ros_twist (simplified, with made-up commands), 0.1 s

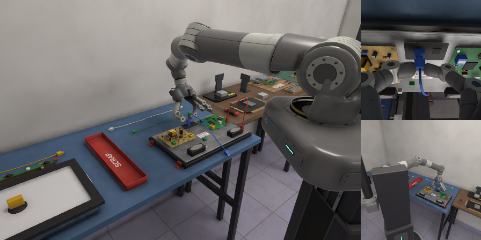R 286 -591 876, -21 25 -94, -83 -56 4, 11, tips 0 -20 158, 30 127 155, 0 14 160, -30 126 155. Base. Camera 436 501 1447, -9 -88 -46, -100 9 3

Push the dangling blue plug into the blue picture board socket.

twist: {linear: {x: -0.011, y: 0.020, z: -0.019}, angular: {x: 0.00, y: 0.00, z: 0.00}}
gripper: {position: 0.000}
thumb: {thumb_x: 0.000, thumb_y: 0.000, thumb_z: 0.000}
index: {index_x: 0.000, index_y: 0.000, index_z: 0.000}
middle: {middle_x: 0.000, middle_y: 0.000, middle_z: 0.000}
ring: {ring_x: 0.000, ring_y: 0.000, ring_z: 0.000}
cmd_vel: {linear: {x: 0.000, y: 0.000}, angular: {z: 0.00}}
